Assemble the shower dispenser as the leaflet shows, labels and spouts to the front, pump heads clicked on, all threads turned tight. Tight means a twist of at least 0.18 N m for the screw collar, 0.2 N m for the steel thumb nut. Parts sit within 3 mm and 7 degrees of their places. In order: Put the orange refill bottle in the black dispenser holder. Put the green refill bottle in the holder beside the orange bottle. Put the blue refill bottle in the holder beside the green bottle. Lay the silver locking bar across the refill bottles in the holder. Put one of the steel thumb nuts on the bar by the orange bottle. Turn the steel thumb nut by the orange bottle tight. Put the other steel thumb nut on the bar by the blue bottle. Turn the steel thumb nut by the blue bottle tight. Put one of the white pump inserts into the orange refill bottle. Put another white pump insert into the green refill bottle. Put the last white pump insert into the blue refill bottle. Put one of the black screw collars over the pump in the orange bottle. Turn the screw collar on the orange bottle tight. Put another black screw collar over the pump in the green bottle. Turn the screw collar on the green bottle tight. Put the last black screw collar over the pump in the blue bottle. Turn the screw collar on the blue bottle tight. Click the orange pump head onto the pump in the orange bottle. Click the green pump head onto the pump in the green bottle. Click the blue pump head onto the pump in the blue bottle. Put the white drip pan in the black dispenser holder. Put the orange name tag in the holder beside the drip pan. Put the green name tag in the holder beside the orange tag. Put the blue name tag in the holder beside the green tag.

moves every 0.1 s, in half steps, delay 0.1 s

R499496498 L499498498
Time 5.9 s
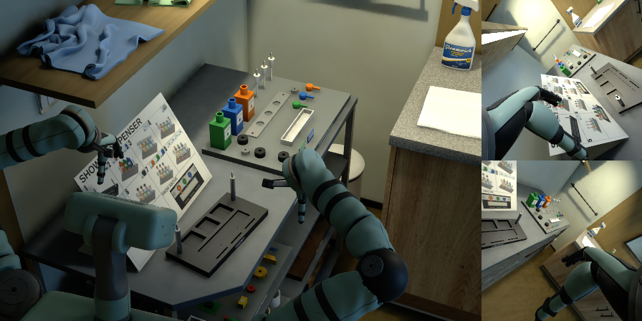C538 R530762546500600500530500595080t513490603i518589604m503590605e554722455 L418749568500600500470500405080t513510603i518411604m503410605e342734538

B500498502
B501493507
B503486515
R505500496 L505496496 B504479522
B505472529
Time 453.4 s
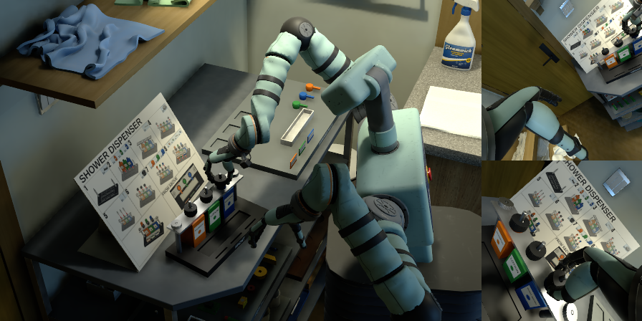C538 R478797613500600500412500548028t513520605i520559605m506562605e532714657 L513753507500600500599500485080t513510603i518411604m503410605e575756464

R504496502501534502500t500499500i499502500m500502500
R503498503500514500500t500498500i500503500m500502500
R503498503m500502500
Ri500501500m500500499
Rm500499500
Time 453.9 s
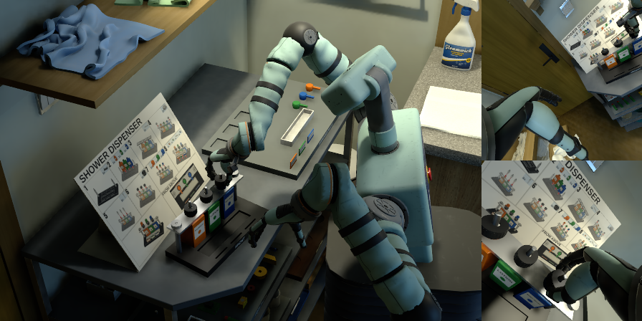C538 R479797614500600500421500562033t513517604i520563605m506564605e533713652 L513753507500600500599500485080t513510603i518411604m503410605e575756464

hold
Rt500498500
R503496503500496500500i500501500m500501500
R503498503500464500500
R503498503500426500500
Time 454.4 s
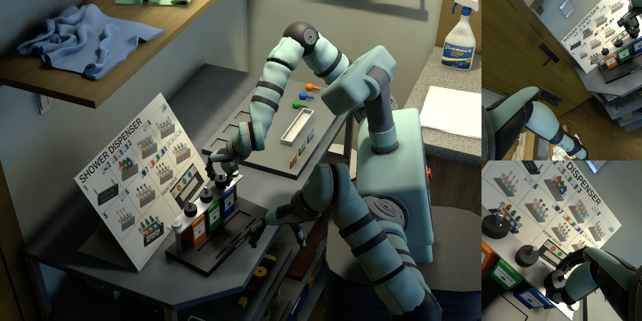C538 R479797613500600501418500558035t513516604i520563605m506564605e533713652 L513753507500600500599500485080t513510603i518411604m503410605e575756464

R504498505499408498500t500499500i500501500
R504498505499404498500
R503498503497404500500
R503496500497404500500t500502500i500498500m500498500e501558595
R504496502498402501500t500505500i500495500m500495500
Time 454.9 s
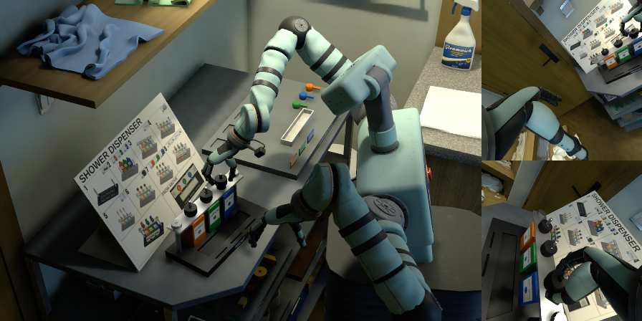C538 R479797614501600501406501466036t513515604i520563605m506564605e531726684 L513753507500600500599500485080t513510603i518411604m503410605e576756464

R503498503498406501500t500501500i500500501m499500500
R500498503497434500500t500509498i500497499m499496499
R500496503497470500500t501517496i499492498m499493498
R501498502500524500500t502522494i499489497m500489497
R504498499500576500500t501519495
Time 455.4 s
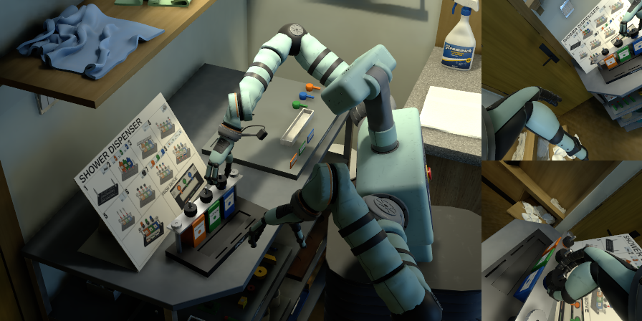C538 R479798614500600501426501433026t513521604i520560605m505560605e531733692 L513752508500600500599500485080t513510603i518411604m503410605e576756464

R503496497500600500500t501517495i499491498
R502498499500608500500t501513497i499493499m500493498
R500498500500610503500t501506499i499497500m500497500e500436383
R501496502501608502500t501500500i500501500m499500500
R501496502501578502500t501499500i500502500m500501500
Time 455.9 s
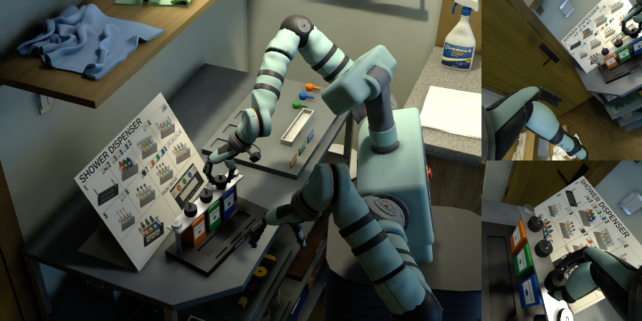C538 R479798614501600499403501525028t512520604i520560605m505561605e532716666 L513753507500600500599500485080t513510603i518411604m503410605e575756464

R501496502503538503500t501499500i500502500m500502500
R503498503503480500500t501499500i500502500m500502500
R504498505502424499500t501499500i500502500
R504498505499398498500i500501500
R503498503497392500500t500501500i500499500m501498500e498562613
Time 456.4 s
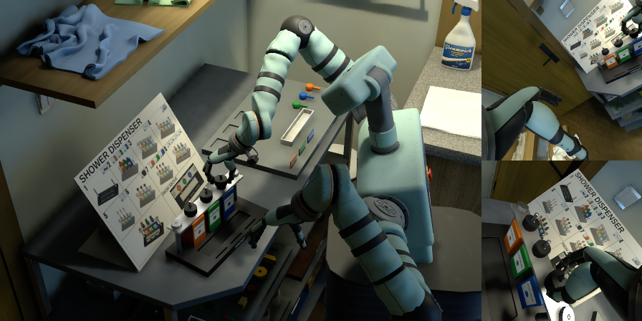C538 R479798614501600501400501494032t513518604i520563605m505563605e532721676 L513753507500600500599500485080t513510603i518411604m503410605e575756464

R501498502498392501500t500502500m501499500
R501496502498394501500t499500500i499500500
R501496502497420500500t499501500i499500500m500499500
R500496503496458501500t500510498i499495500m500495499
R501498502498514501500t501518495i499491498m499491497
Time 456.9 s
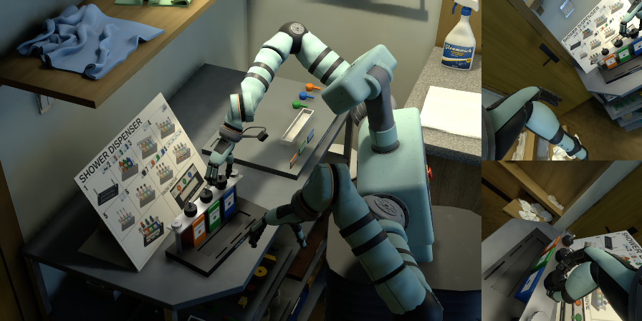C538 R479797614500600500433500426029t513520604i519561605m506561605e531735693 L513753507500600500599500485080t513510603i518411604m503410605e576756464

R503498500500568500500t501521494i499490498m499490497
R503496500500596500500t501517495i500493498m500492497
R502496499500606500500t501514496i500494499m500492498
R500498500501610502500t501507498i500497499m500496499e500434383
R501496502501610502500t501500500i499500500m499500500
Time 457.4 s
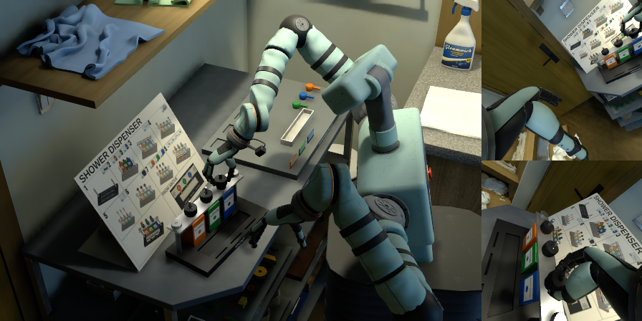C538 R479798614501600500400501490026t512521604i520559605m505561605e532722680 L513753507500600500599500485080t513510603i518411604m503410605e576756464

R501496502503586503500t500499500i499501500m500501500
R501496502503548503500t500499500i499502500m500502500
R503496503500492500500t500499500i500503500m500502500
R504496505502434499500t501499500m500502500
R504498505500402500500i500501500
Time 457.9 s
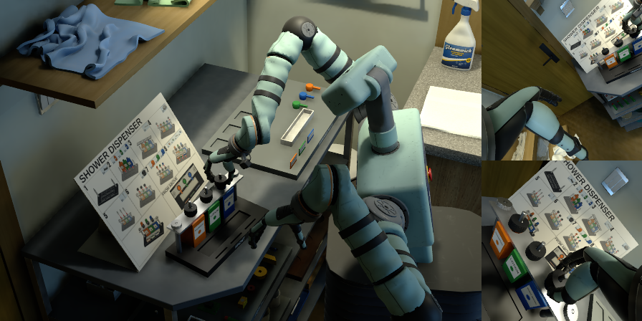C538 R479797614500600501402500519032t512518604i520563605m505564605e532716667 L513753507500600500599500485080t513510603i518411604m503410605e575756464

R503500503499392498500m501500500
R503498503500390500500t500501500i500496500m500495500
R501496502498392501500
R500496500497414500500t500503500i501500500m500499500
R501496502496450501500t501513497i500496499m500497498e488556533
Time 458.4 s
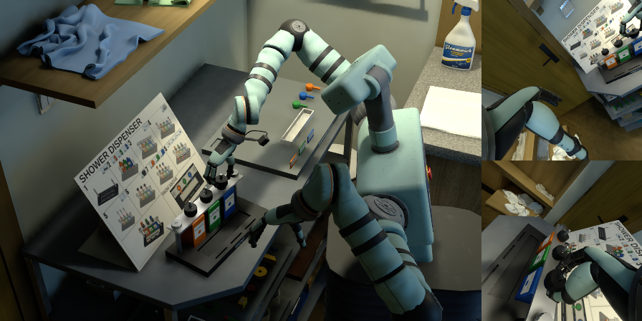C538 R479798614500600501424501435030t513518604i520561605m505560605e531730689 L513753507500600500599500485080t513510603i518411604m503410605e576756464

R501498502497502500500t502522494i499492498m500493497
R503498500500560500500t501521494i499490498m500490497
R504498499500596500500i499490498
R503498497500608500500t501517495
R500498500501610502500t501509498i499495499m500495499
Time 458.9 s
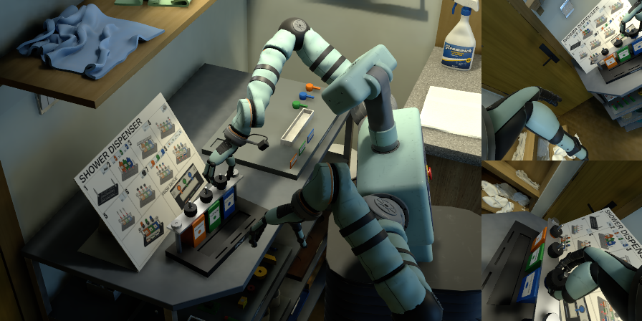C538 R479798614501600500405501468026t512522604i521560605m505560605e531728687 L513752507500600500599500485080t513510603i518411604m503410605e576756464

R498498501501610502500t501500500i500501500m500500499
R501496502503590503500t501499500i500502500m500501500
R503496503503554503500t501499500i500503500m500502500
R503496503501524502500t501499500i500503500m500502500
hold
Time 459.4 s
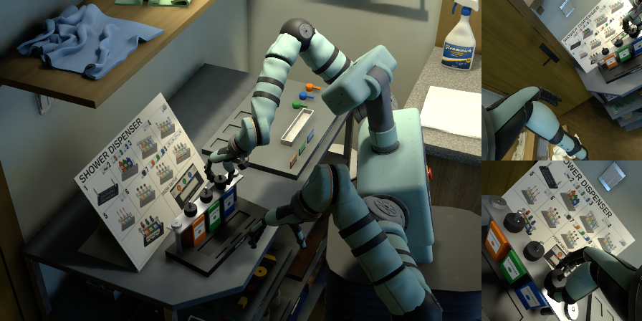C538 R479798614500600500409500542031t512519604i521562605m505562605e531716662 L513753507500600500599500485080t513510603i518411604m503410605e575756464

Rt501499500i499500500m499500500
Rt501500500i500499500m500499500
Ri500499500
hold
hold
